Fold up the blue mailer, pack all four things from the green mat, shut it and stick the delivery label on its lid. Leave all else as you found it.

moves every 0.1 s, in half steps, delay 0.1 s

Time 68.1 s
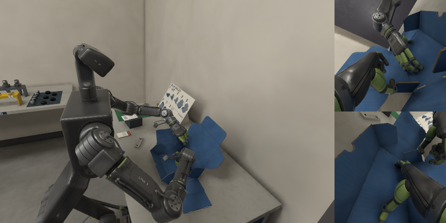C527 R524696445501600503485497599096t514463605i521630607m503631608r487630605l469624584e507647348 L529672469548587488467530589028t519483607i516422607m506457574r490460566l478461560e434645529

L495530498t504503500
Rt501500500m500490507 L504524504t502503500
Lt501504500
Rm501490507 Lt499504500
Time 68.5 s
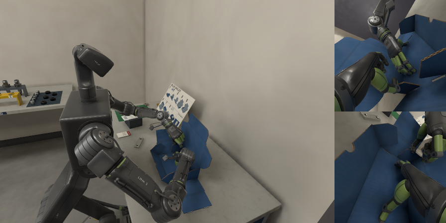C527 R524696445501600503485497599096t513463605i521630607m502631608r487630605l469624584e507647349 L527674469548587488466530589029t524483606i516422607m506457574r490460566l478461560e432646529

Lt498504500
Rt501500500m501489507 Lt496504500
R500524491t502500500 Lt495503500
R499492485m501489507 L510520506t495503500
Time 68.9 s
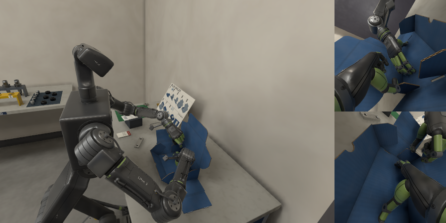C527 R524696445501600503485497599096t514463605i521630607m503631608r487630605l469624584e507647349 L527674468547587489466530589029t522484607i516422607m506457574r490460566l478461560e432645529

R501454475m502489507 Lt494503500
R506426463t500500501e522458471 Lt493503500
R508416454496498502500m501504497e517454458
R506422445506494504500m500509494e505462446
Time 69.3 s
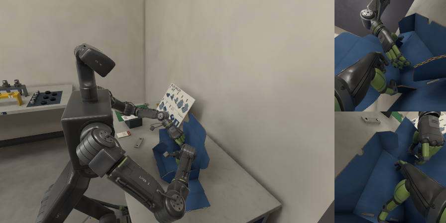C527 R525685439500600498485502599096t515463605i521630607m505621615r487630605l469624584e510640342 L529676469547587488466530589030t514485607i516422607m506457574r490460566l478461560e432646529

R505428442516488505500 Lt500501500
R505434437523484506500 Lt502501499
R507438437527482509500
R506444435528482511500 Lt503500499
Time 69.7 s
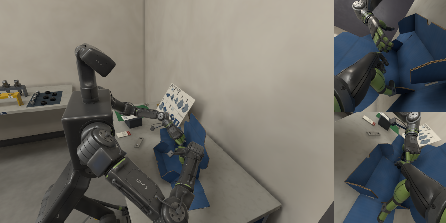C527 R526671427497599512476488596096t515463606i521630607m504630609r487630605l469624584e507635328 L529676469548587488467531589030t513485607i516422607m506457574r490460566l478461560e432646529

R505446433528482511500 Lt503500499
R505446433529482508500
R505450437526482507500 Lt503501500
R503468461516488505500
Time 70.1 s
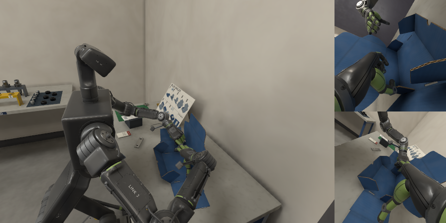C527 R527659413488594531465467588096t515463606i521630607m504630609r487630605l469624584e501632317 L529676469548587488467531589029t515484607i516422607m506457574r490460566l478461560e432646529

hold
Lt502501500
hold
hold
